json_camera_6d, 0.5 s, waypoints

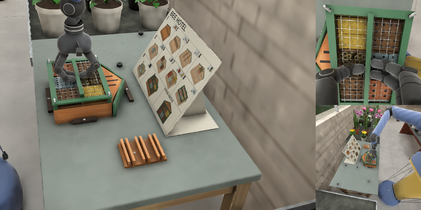R -283 -94 1211, -9 80 59, -95 11 -30, 12, tips 0 -20 158, 15 15 160, -15 15 160. Base. Camera 754, 7 -80 -60
{"arm": {"position": [-0.283, -0.094, 1.211], "rotation": [0.304, 0.584, -0.753, -0.949, 0.111, -0.296], "gripper": 0.012, "thumb": [0.000, -0.020, 0.158], "index": [0.015, 0.015, 0.160], "middle": [-0.015, 0.015, 0.160]}, "base": [0.000, 0.000, 0.000]}

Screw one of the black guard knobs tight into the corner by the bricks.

{"arm": {"position": [-0.297, -0.142, 1.227], "rotation": [0.366, 0.578, -0.730, -0.926, 0.151, -0.345], "gripper": 0.037, "thumb": [0.000, -0.031, 0.159], "index": [0.015, 0.029, 0.160], "middle": [-0.015, 0.029, 0.160]}, "base": [0.000, 0.000, 0.000]}
